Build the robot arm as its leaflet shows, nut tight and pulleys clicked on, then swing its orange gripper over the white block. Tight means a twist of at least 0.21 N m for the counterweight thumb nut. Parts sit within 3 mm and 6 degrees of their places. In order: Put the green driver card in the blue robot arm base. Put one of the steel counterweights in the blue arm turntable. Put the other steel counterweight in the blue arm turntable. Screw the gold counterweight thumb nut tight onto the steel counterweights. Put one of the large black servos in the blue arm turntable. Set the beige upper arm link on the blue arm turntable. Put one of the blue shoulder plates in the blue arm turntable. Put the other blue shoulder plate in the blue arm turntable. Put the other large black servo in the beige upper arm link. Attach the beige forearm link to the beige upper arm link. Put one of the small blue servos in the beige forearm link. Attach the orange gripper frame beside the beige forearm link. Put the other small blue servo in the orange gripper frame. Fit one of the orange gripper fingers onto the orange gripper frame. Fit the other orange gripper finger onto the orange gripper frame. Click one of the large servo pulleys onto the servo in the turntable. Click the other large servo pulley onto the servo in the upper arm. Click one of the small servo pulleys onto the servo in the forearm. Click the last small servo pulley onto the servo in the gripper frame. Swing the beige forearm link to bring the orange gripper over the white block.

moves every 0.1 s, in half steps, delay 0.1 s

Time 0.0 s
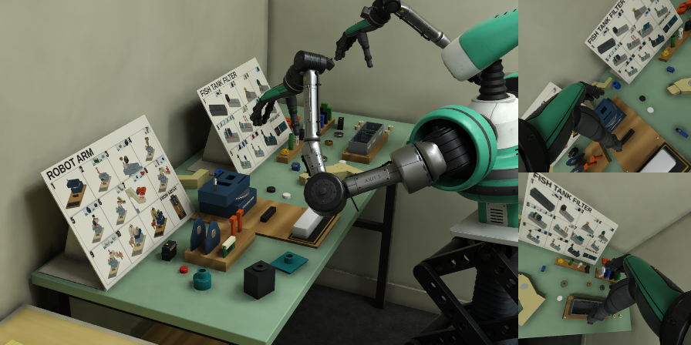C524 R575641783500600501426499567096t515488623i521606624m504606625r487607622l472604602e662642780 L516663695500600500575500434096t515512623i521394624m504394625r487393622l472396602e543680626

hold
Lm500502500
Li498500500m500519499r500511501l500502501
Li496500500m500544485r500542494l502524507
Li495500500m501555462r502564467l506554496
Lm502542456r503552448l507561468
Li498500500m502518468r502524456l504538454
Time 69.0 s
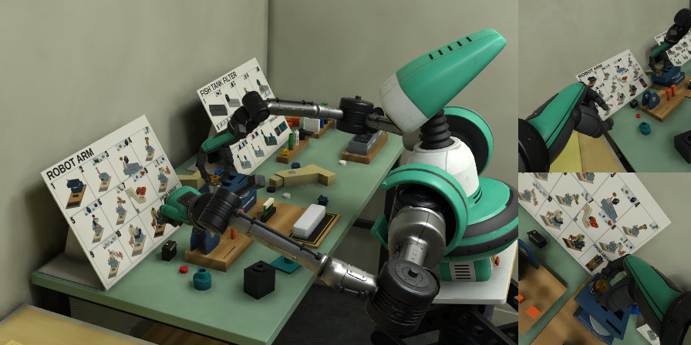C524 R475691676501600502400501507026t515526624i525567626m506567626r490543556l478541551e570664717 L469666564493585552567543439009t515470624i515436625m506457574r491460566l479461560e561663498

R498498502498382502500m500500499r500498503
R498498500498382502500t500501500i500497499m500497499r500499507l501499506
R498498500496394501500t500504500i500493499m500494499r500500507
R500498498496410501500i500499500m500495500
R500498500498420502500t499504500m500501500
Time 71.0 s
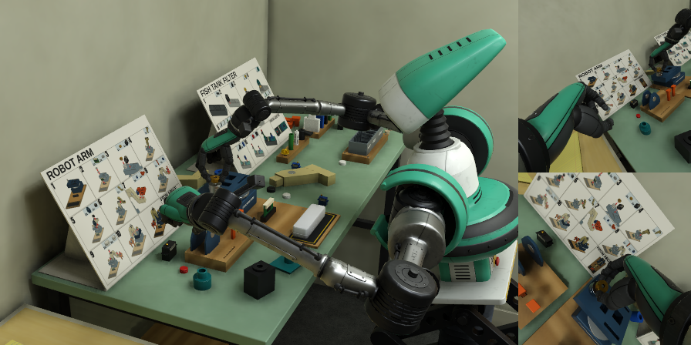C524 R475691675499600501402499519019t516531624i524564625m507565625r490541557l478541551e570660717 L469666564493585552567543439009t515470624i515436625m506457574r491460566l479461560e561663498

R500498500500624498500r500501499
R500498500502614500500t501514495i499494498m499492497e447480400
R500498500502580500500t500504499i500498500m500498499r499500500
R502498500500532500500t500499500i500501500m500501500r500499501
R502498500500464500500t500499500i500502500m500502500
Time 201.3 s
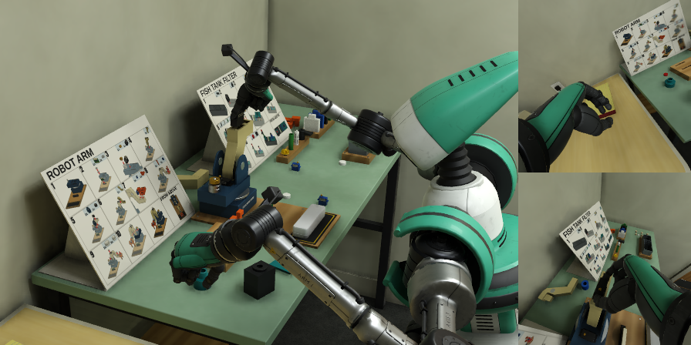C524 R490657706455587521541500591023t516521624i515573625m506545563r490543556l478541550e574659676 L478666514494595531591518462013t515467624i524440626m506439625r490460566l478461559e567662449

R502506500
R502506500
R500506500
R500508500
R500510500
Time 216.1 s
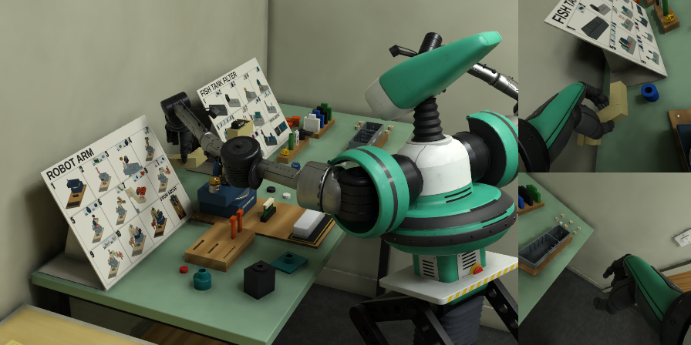C524 R627667761500600501539499592029t515517624i515577625m506544574r490540566l479539560e692653714 L450696726498600504504504400026t515474624i524434625m506433625r490459557l479460552e494662632

L552394485517496510500e462472422
L558408486518496519500
L556424487519496525500
L552438491518496529500
L549448493518496533500
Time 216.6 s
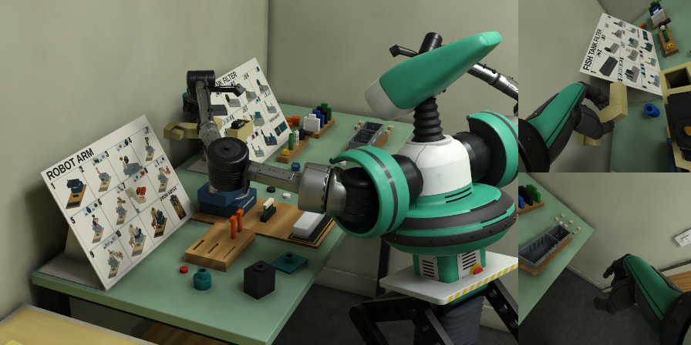C524 R627667761500600501539499592029t515517624i515577625m506544574r490540566l479539560e692653714 L462673724483597518506519402026t515474624i524434625m506433625r490458556l478459551e486657615

L547454494518498535500
L543460494515498536500
L541464495515496536500
L541468495515496538500
L541470495515496538500e499488490
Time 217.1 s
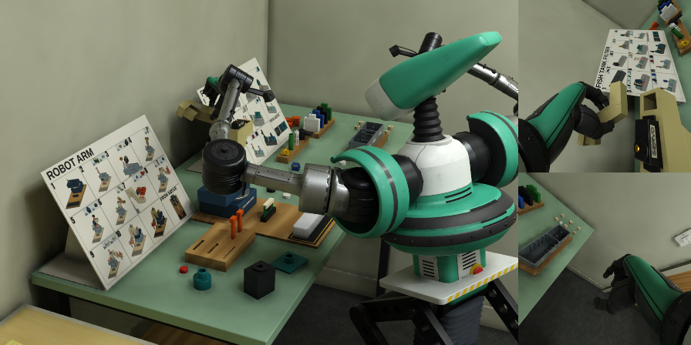C524 R627667761500600501539499592029t515517624i515577625m506544574r490540566l479539560e692653714 L471662723454584529501533406026t515474624i524434625m506433625r490458556l478459551e484654606

L541470495513496538500
L537474497511496536500
L531480498508498529500
L524486499507498523500
L520488499507500521500
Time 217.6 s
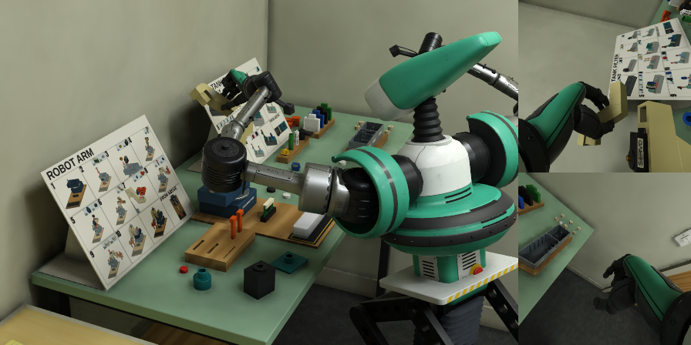C524 R627667761500600501539499592029t515517624i515577625m506544574r490540566l479539560e692653714 L479655722431563534492541409026t515474624i524434625m506433625r490458556l478459551e484653605

L522488499507500521500
L522488499505498521500
L524486499505498521500
L524488499505498521500
L524488499507500521500
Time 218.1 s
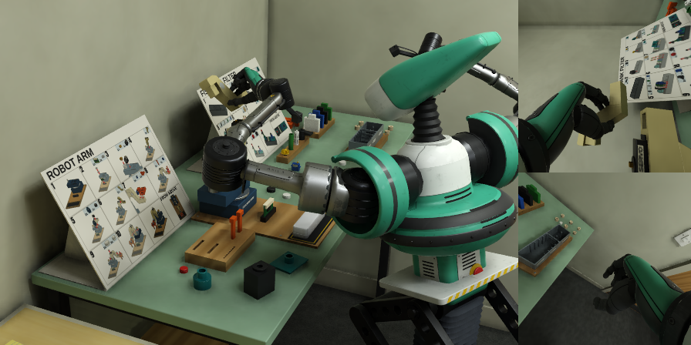C524 R627667761500600501539499592029t515517624i515577625m506544574r490540566l479539560e692653714 L484651723420548537486544411026t515474624i524434625m506433625r490458556l478459551e485653607

L526488500507500521500
L527488498505498521500
L528488500505498523500
L532490500505500523500e506492515
L536494501505500523500
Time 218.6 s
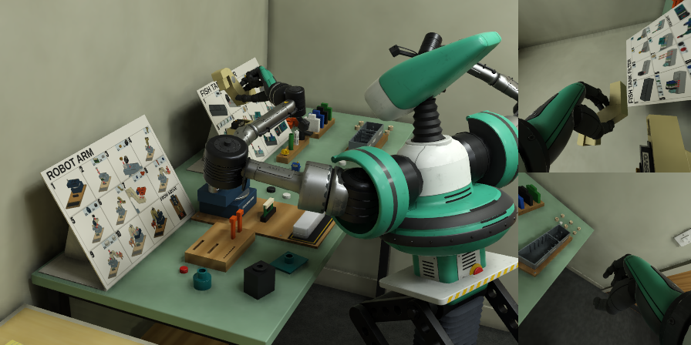C524 R627667761500600501539499592029t515517624i515577625m506544574r490540566l479539560e692653714 L491648723412530538478544413026t515474624i524434625m506433625r490458556l478459551e485653610

L538496501507500521500
L540502501505500521500
L537524507507500525500
L533562512508500531500e506528529
L522598513506500531500e504542527
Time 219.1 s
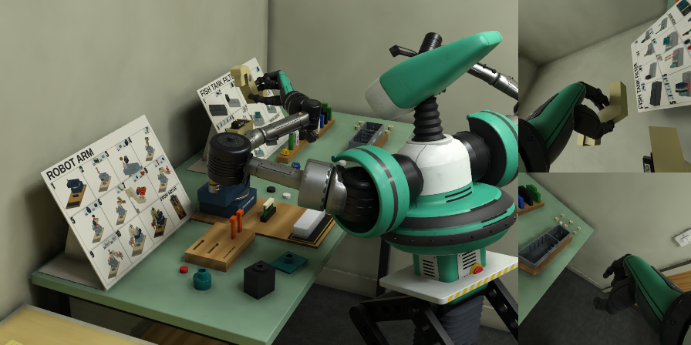C524 R627667761500600501539499592029t515517624i515577625m506544574r490540566l479539560e692653714 L500649724408510539469543415026t515474624i524434625m506433625r490458556l478459551e487653615

L507608509505500523500e504548519
L495594503e503544510
L496572501e501534506
L500546498e501522504
L500526500e501512504
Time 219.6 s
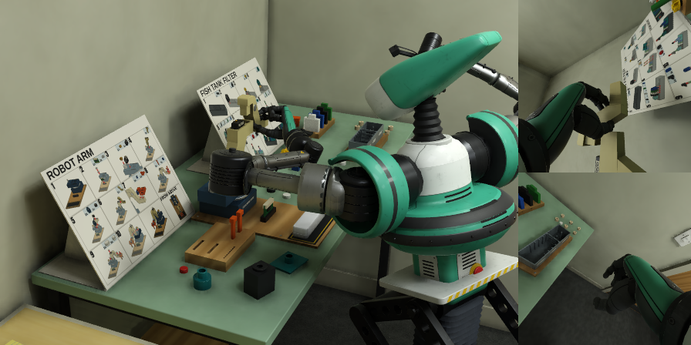C524 R627667761500600501539499592029t515517624i515577625m506544574r490540566l479539560e692653714 L501671726408497539463541416026t515474624i524434625m506433625r490458556l478459551e488663620

hold
L500502500
hold
hold
L500500498502500502500
L500504498503502505500
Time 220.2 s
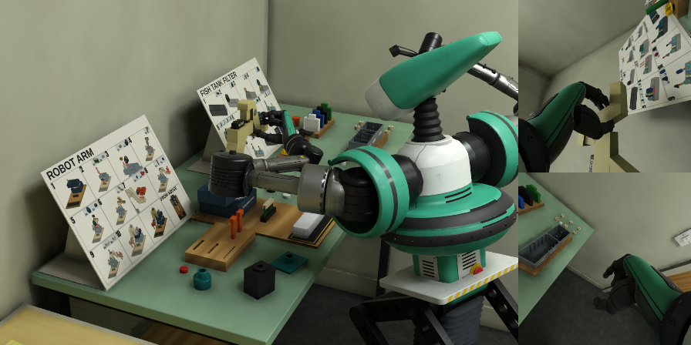C524 R627667761500600501539499592029t515517624i515577625m506544574r490540566l479539560e692653714 L501673726408497539464541416026t515474624i524434625m506433625r490458556l478459551e488665620

L500508498503502505500
L500508498
L500508498
L500506500
L500506500
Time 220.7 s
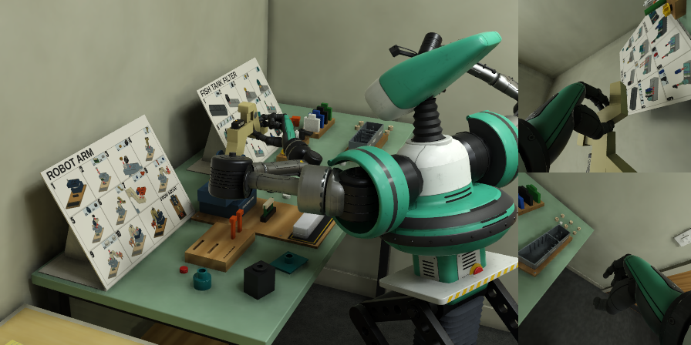C524 R627667761500600501539499592029t515517624i515577625m506544574r490540566l479539560e692653714 L501675726408494539462542417026t515474624i524434625m506433625r490458556l478459551e488666620

L500508500
L500510498
L500510498
L500510498
L500510500
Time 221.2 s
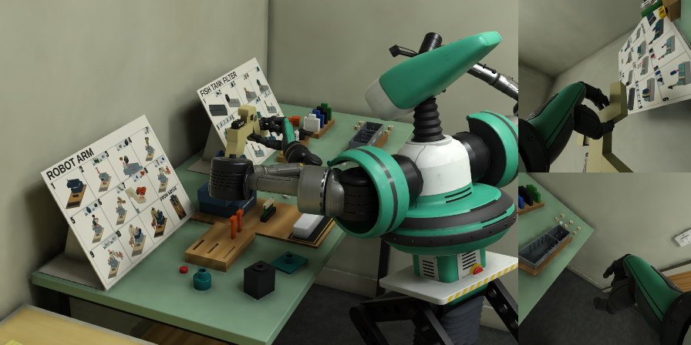C524 R627667761500600501539499592029t515517624i515577625m506544574r490540566l479539560e692653714 L501678726408494539462542417026t515474624i524434625m506433625r490458556l478459551e488667620

L500510500
L500510500
L500510498
L500510498
L500510500
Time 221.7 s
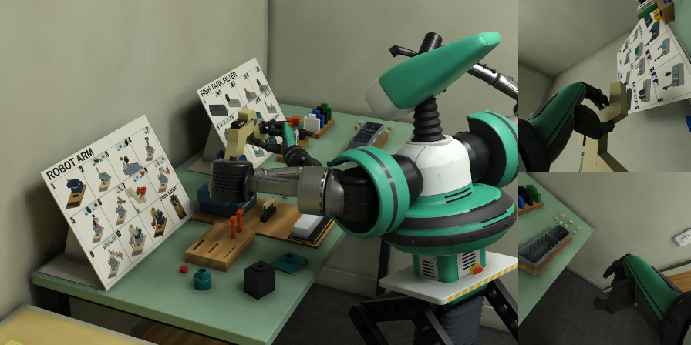C524 R627667761500600501539499592029t515517624i515577625m506544574r490540566l479539560e692653714 L501681726408494539462541417026t515474624i524434625m506433625r490458556l478459551e488669620

L500512500
hold
L500504498
hold
hold
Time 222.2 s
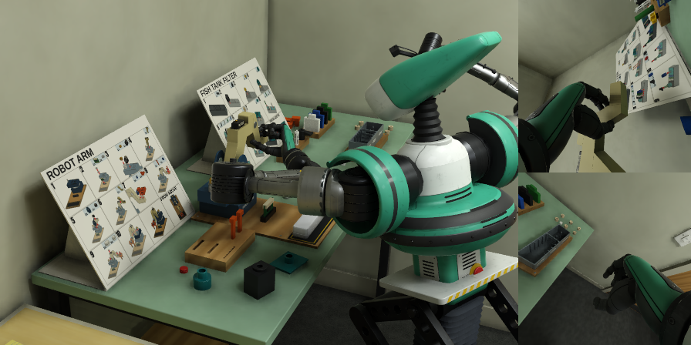C524 R627667761500600501539499592029t515517624i515577625m506544574r490540566l479539560e692653714 L501683726408494539462542417026t515474624i524434625m506433625r490458556l478459551e488670620

hold
Lt502481494i498510497m500509496l500499500
Lt500493499i499503499m500503499l500499500
Lt500501500i500499500m500499500l500501500
Lt500501500l500501500
Lt500502500i500498500m500498500
Lt500502500i500498500m500498500
Lt500505500i500494500m500495500r500501501l501500501
Lt501506500i500493500m500494500r501503503l501502503
Lt501504500r500501506l501501505
Lr500501505
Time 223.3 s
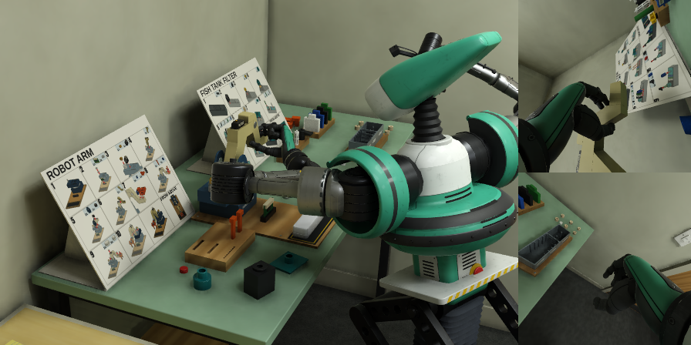C524 R627667761500600501539499592029t515517624i515577625m506544574r490540566l479539560e692653714 L501683725408494539462542417039t515480624i524427626m506427625r490459557l478460552e488670620

R495502495500498500500t500503500i500497500 L504500499l501500502
R467514475500492502500t500505500i500495500 L526500489r500500502l500500502e505496511
R436530453500484502500 L547496478r500500502
R417538440499476504500t500504500i500495500 L552468473501502496500r500500502l500500502
R415538440497470504500t500501500i500499500 L538438471499502492500r500500502
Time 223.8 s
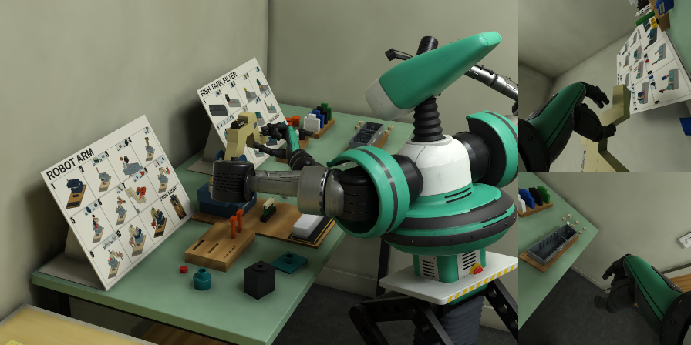C524 R621670756499600501534499594023t515521624i515573625m506544574r490540566l479539560e690653715 L506683724408494539462541418043t515482624i524424625m506424625r490460563l478461557e489670622

R423534445497466506500t500505499i500494499m500500499r500500499l500500499 L517408466498504486500r500500502l501500502e484458470
R432532450497464506500t500499500i499500500m500500501r500501500l501500500 L496398457496506481500e479448447
R441528456497462506500t500503499i500496499m500499500 L476400442495510475500e472448411
R447524461497460506500t500500501i500501501m500500501r500500501 L463412430494510469500e473460389
R452522465497462508500t500503500i500497500 L456434423495512465500e481472374
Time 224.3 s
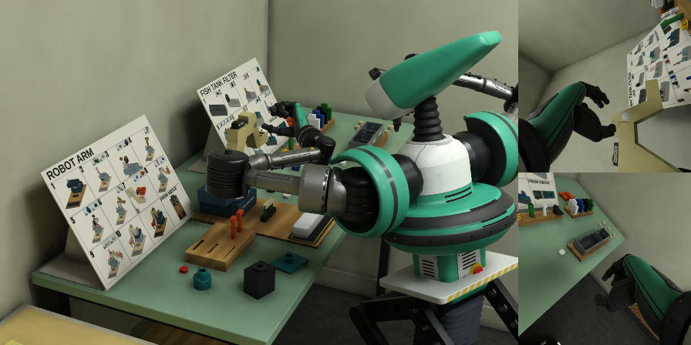C524 R602679743496600499506502600018t515523624i515570625m506544574r490540566l479539559e686651718 L509663714410507544464545418043t515482624i524424625m506424625r490460566l479461559e485661612

R456520468497462508500t501506499i501494499m500500498r500500498l500500498 L456448425495512463500
R458520470497462508500t500499500i500501500m500500501r499500500l500499500 L455466429495514463500
R459520472499462506500i500503500m500500501 L457474434495514463500
R459518472499462506500r500500501l500500501 L456482436493514463500
R460520470497462506500t500499500 L458486438493512463500
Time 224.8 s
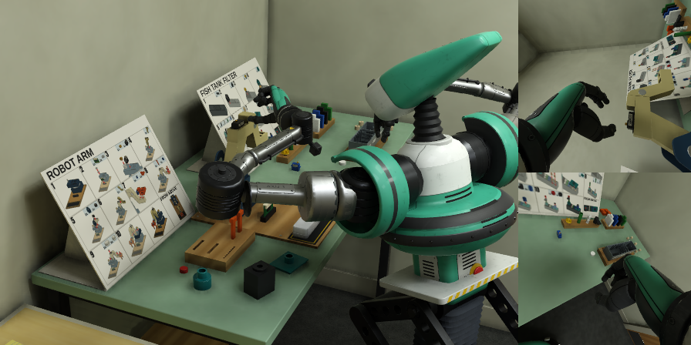C524 R591684735493600495473503596016t515525624i515568625m506543574r490540566l479539559e685653719 L499652696423535553469552420043t515482624i524424625m506424625r490460566l479461560e484657579

R459518472497462508500 L460490440493512461500
R459520472497462506500e498500502 L459496442493514461500e522506444
R459520472499462506500 L455498443493514461500e541516419
R458522470499464506500 L453502441495514463500e542516425
R454522468497464508500 L452500437495514463500e543512433
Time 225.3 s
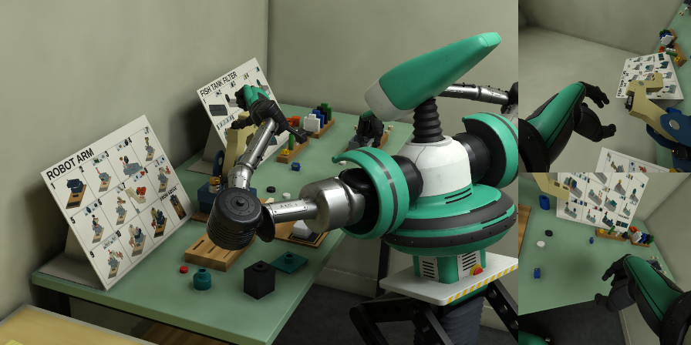C524 R580690727491599491442503582017t515524624i515570625m506544575r490540566l479539560e684653720 L490651681445560558478556420043t515482624i524424625m506424625r490460566l479461560e493660555

R452528465497462506500 L454508437493514461500e537518449
R446526464497462506500 L450510435493514461500e536518456
R441532462497462506500 L447514430493514461500e533518462
R432538452497464506500 L440520421493514463500e531522466
R424542447499466506500 L437526415493514465500e528522472
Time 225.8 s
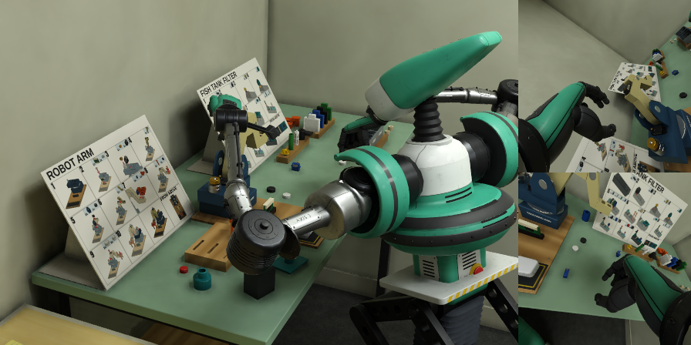C524 R567696718491599486419501559017t515524624i515570625m506544575r490540566l479539560e677652724 L479653664474576560488559420043t515482624i524424625m506424625r490460566l479461560e503664541

R425546445499472506500 L435534413494512469500e523522477
R430548452497478506500e428516525 L437540415496510473500e519520480
R450546465497486504500e447524519 L444548424497508479500
R470542480500492502500e466520512 L454548437496506485500
R489528492 L475536464
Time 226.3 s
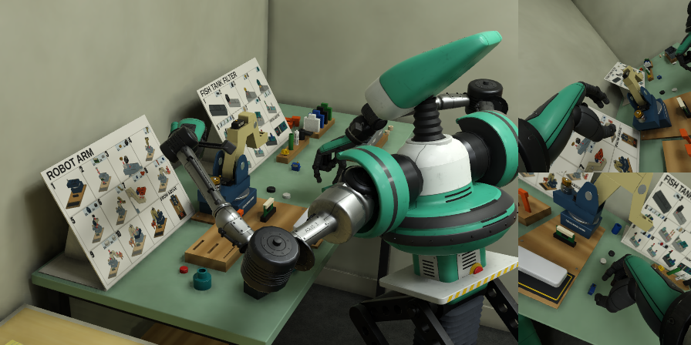C524 R550707706491598482408499538017t515524624i515570625m506544575r490540566l479539560e659654730 L464662643499580560495560420043t515482624i524424625m506424625r490460566l479461560e509670536

L492510487
hold
hold
hold
hold
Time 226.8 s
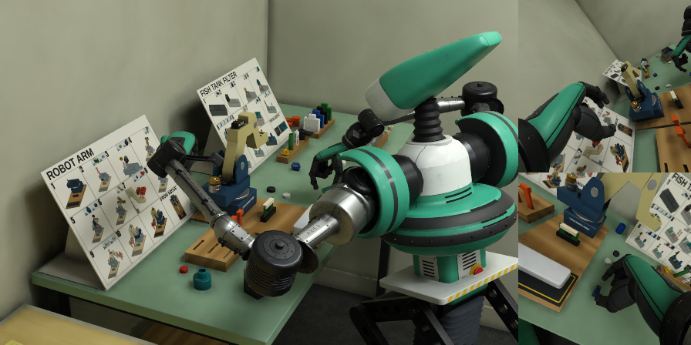C524 R549711705491598482407498537017t515524624i515570625m506544575r490540566l479539560e657656730 L461667638503581558496558419043t515482624i524424625m506424625r490460566l479461560e510671535

hold
R500500502
hold
hold
hold
R500510500
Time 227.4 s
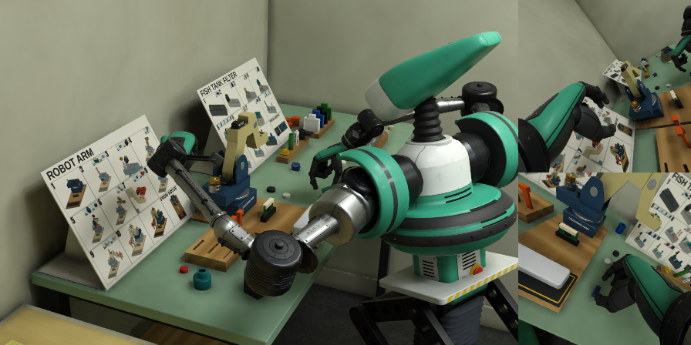C524 R549711705491598482407498538017t515524624i515570625m506544575r490540566l479539560e657656730 L461667638503581558496558419043t515482624i524424625m506424625r490460566l479461560e510671535

R502520500500498500500
R502528500
R500524500
R500520500
R500514500
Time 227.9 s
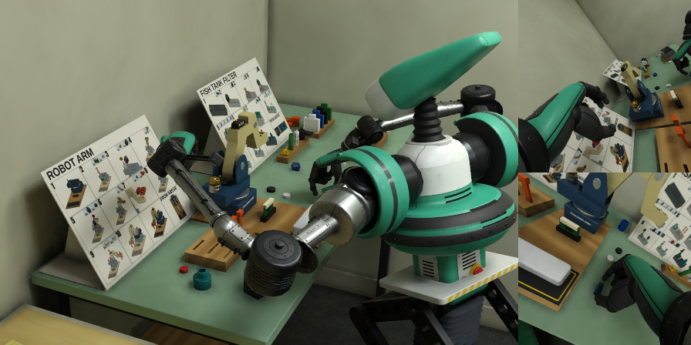C524 R549716705491598482407499537017t515524624i515570625m506544575r490540566l479539560e657658731 L461667638503581558496558419043t515482624i524424625m506424625r490460566l479461560e510671535

hold
hold
hold
R500500500t500504500i500497500
hold
Rt500504500i500497500
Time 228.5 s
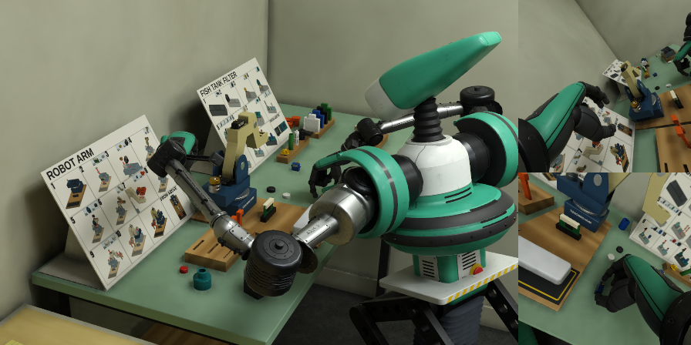C524 R549718705491598482407498537015t515526624i515569625m506544575r490540566l479539560e657659731 L461667638503581558496558419043t515482624i524424625m506424625r490460566l479461560e510671535

Rt500503500i500497500
Rt500503500i500497500
Rt500503500i500497500
Rt500501500i500499500
Rt500503499i500497499m500500499
Rt501507498i501493498m500500497r500500497l500500497
Rl501500497
Ri501493498m500500497r500500497
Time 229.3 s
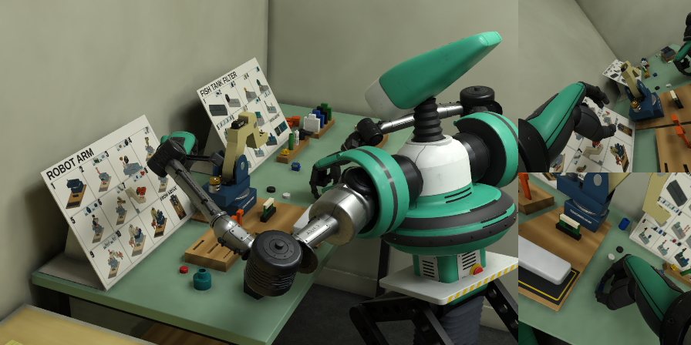C524 R549718705491598482407498537009t515530624i516565625m506544573r490540565l479539559e657659731 L461667638503581558496558419043t515482624i524424625m506424625r490460566l479461560e510671535

Rt500507498m500500497r500500497l501501497
Rm500500497
Rm500500497r500500497
Rm500500497r500500497l500500498
R500494500
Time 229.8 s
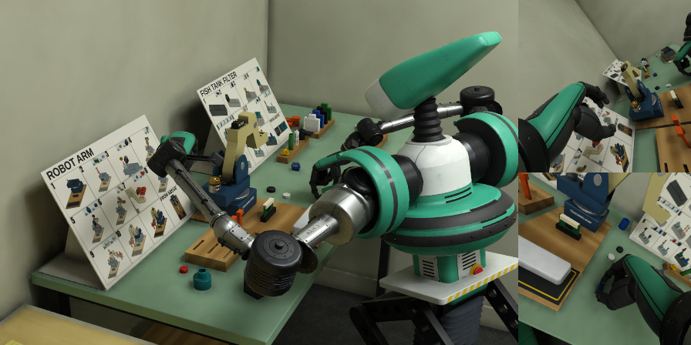C524 R549718705491598482407498537008t515531624i516564625m507544568r490540560l479540554e657659731 L461667638503581558496558419043t515482624i524424625m506424625r490460566l479461560e510671535

R500474500m500500497r500501497l500500498
R500452500
R500450500m500500497l500501498
R500466498
R500484498m500501498r499501499
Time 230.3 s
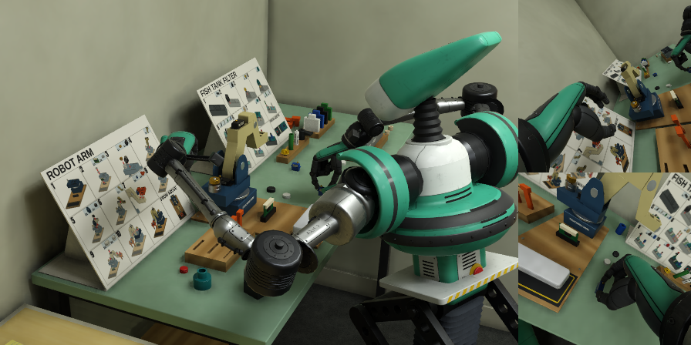C524 R549710705491598482407498537008t515531624i516565625m507544564r490541557l479541552e657657730 L461667638503581558496558419043t515482624i524424625m506424625r490460566l479461560e510671535

R500494500
hold
Rr500502499l500501500
hold
B501498502
B503491507
B506481515
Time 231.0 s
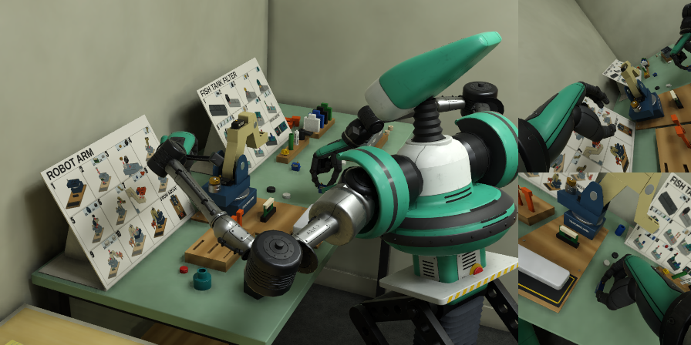C524 R549709705491598482407498537009t515531624i516565625m507545563r490543556l478542551e657656731 L461667638503581558496558419043t515482624i524424625m506424625r490460566l479461560e510671536

B510471524
B514462532
B517453540
B520445546
B522440551
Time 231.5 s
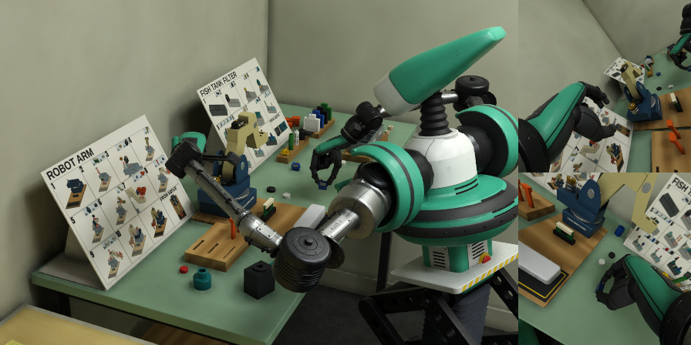C524 R549709713493598482404498528009t515531624i516565625m507545563r490543556l478542551e655656748 L468667638498581558503558419043t515482624i524424625m506424625r490460566l479461560e526671540

L502498502 B525436555
R500500502 B526433558
B527430559
B526431558
B525433557
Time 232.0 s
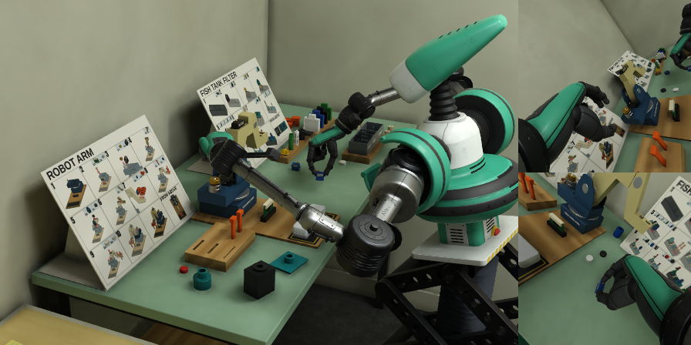C524 R548709729497598481400498509009t515531624i516565625m507545563r490543556l478542551e645656783 L482667640487581557518558421043t515482624i524424625m506424625r490460566l479461560e558671555

B524437554
B522442550
B519448544
B516456537
B512464530
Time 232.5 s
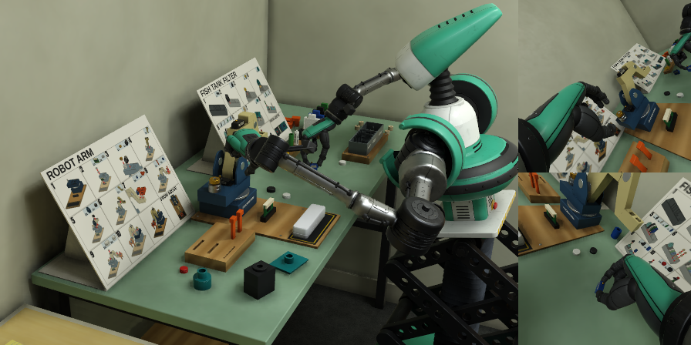C524 R544709743500598480400498491009t515531624i516565625m507545563r490543556l478542551e630656814 L495667645476581553532558425043t515482624i524424625m506424625r490460566l479461560e585671574

B509474522
B505484513
Rt502507499
hold
hold
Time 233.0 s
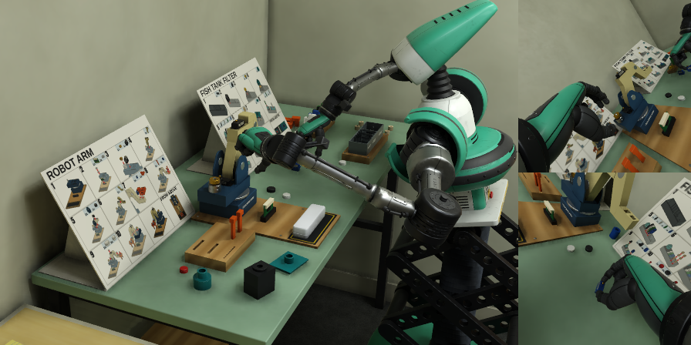C524 R541709749502598480401498485009t515531624i516564625m507545563r490543556l478542551e622656825 L500667647473581551537558428043t515482624i524424625m506424625r490460566l479461560e594671583

hold
hold
hold
hold
hold
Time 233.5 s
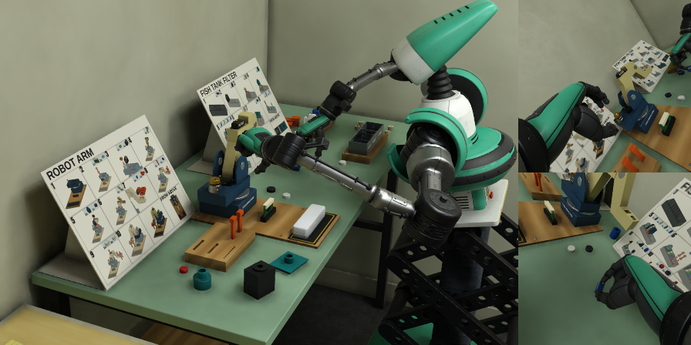C524 R541709749502598480401498485009t516531624i516564625m507545563r490543556l478542551e622656825 L500667647473581552537558428043t515482624i524424625m506424625r490460566l479461560e594671583

R494458497500506500500
R488416496500512500500t500507498
R475392493498520500500
R463400489498528498500e463450475
R452414485499534496500e452446467
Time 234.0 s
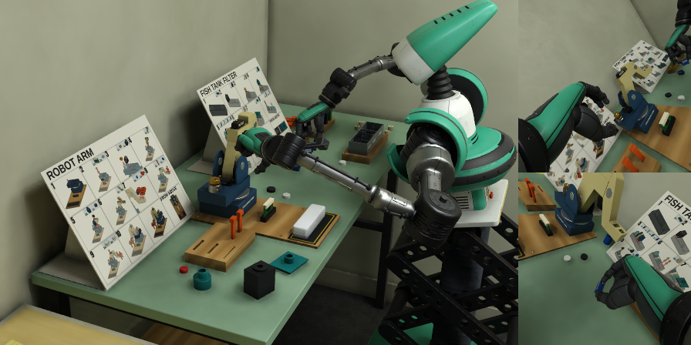C524 R539696748500598480400498492009t516531624i516564625m507545563r490543556l478542551e621651824 L500667647473581552537558428043t515482624i524424625m506424625r490460566l479461560e594671583

R446426483498536498500e447450461
R440440482498536498500e442456452
R434446481498536498500
R422456479498536498500
R411460474500534500500
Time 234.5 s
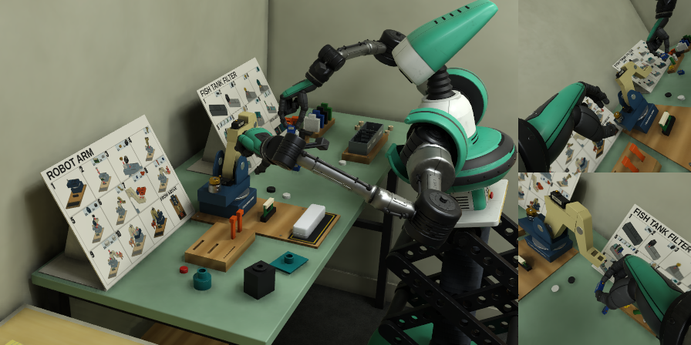C524 R525678743497597478403502522009t516531624i516564625m507545563r490543556l478542551e607639813 L500667647473581552537558428043t515482624i524424625m506424625r490460566l479461560e594671583

R409474474500526500500
R415490474500518500500
R440510484500512500500e462498452
R465524491
R486522498
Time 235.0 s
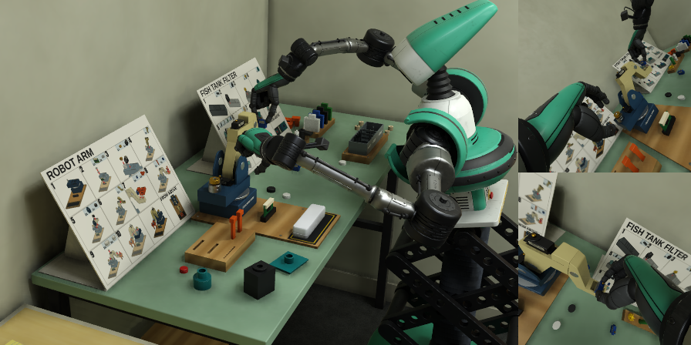C524 R505673737494597478409504542009t516531624i516564625m507545563r490543556l478542551e592636796 L500667646473581552537558428043t515482624i524424625m506424625r490460566l479461560e594671583

R494514499
hold
R500500500
hold
hold
